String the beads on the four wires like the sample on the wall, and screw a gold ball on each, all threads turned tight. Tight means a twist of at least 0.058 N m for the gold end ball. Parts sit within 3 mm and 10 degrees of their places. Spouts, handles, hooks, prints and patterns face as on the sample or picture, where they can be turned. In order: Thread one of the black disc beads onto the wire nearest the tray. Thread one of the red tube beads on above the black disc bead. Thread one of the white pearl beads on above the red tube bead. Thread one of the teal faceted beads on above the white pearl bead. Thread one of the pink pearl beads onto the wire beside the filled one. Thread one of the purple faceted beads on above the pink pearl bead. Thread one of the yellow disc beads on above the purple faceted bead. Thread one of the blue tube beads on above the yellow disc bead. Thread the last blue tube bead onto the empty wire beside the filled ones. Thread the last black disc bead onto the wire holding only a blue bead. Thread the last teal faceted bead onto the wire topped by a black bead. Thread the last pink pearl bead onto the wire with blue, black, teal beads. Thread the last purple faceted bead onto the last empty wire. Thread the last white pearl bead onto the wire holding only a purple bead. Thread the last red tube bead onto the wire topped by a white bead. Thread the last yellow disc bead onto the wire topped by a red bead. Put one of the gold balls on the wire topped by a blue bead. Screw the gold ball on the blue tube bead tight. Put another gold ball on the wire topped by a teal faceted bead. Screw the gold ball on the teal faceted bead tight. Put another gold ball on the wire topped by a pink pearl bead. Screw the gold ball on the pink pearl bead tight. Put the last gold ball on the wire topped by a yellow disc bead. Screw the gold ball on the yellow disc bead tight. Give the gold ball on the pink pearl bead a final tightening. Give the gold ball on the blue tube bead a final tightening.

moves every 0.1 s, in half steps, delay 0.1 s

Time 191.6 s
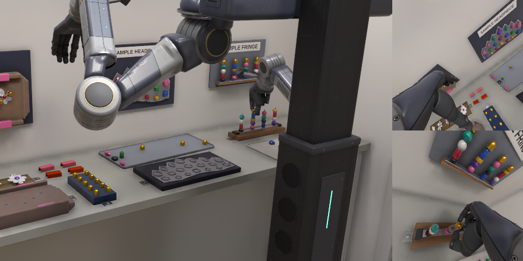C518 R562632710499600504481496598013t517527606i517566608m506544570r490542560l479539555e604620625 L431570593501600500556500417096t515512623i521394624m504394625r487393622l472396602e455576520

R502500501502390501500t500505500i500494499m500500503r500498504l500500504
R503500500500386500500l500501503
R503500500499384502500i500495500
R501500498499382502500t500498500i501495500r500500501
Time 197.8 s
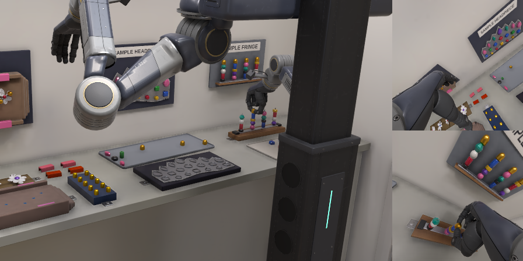C518 R562632711498600504468496595003t516533606i518560608m507544566r491540558l479540553e605620625 L431570593501600500556500417096t515512623i521394624m504394625r487393622l472396602e455576520

R504500495500598497500
R504500495500590497500
R503500497501578498500m500501499r500501499l500501499
R503498497503550500500
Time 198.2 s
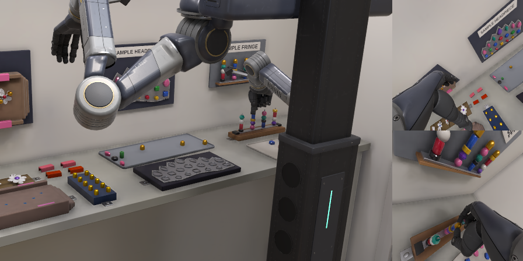C518 R563632710502600504536495593003t516534606i518560607m507544563r490541557l479541552e606619635 L431570593501600500556500417096t515512623i521394624m504394625r487393622l472396602e455576520

R504498498500520500500
R503498500r500501499
R503498500500500500500
hold
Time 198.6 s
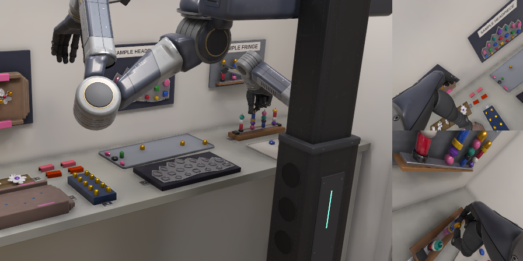C518 R563632710503600504550495587004t516534606i518559607m507545563r490542556l478541551e604617642 L431570593501600500556500417096t515512623i521394624m504394625r487393622l472396602e455576520

hold
R501500498500530500500
R503500497500554500500e479482558
R501498498500538500500t502503499i501494498
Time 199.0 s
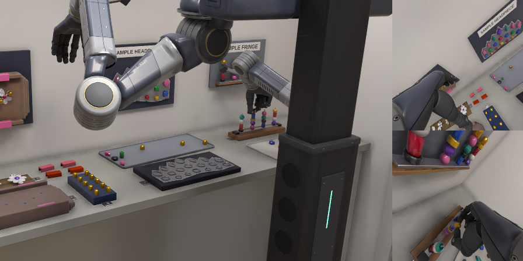C518 R563632710503600504562495578003t516534606i518559607m507545563r490542556l478541551e603617645 L431570593501600500556500417096t515512623i521394624m504394625r487393622l472396602e455576520

R501498498500514500500t503501500i501496499
Rt503502499m500500501r500500501l500500501
Ri501495497
Rt503503498r500501500
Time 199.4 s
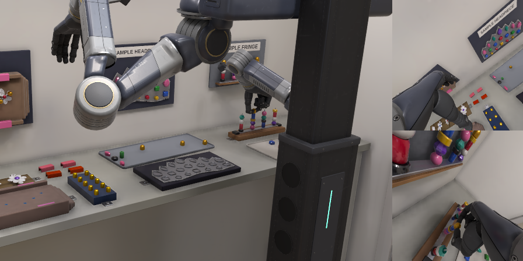C518 R563632710504600504571495570004t516533606i519559608m507545563r490542556l478541551e601615650 L431570593501600500556500417096t515512623i521394624m504394625r487393622l472396602e455576520

Rt503504498i501494497m500500499
Rl500500499
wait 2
R501498498t501502499i500497499
R503496500500494500500t499500500i500499500l500500501
R503498500500468500500t500498500i500501500
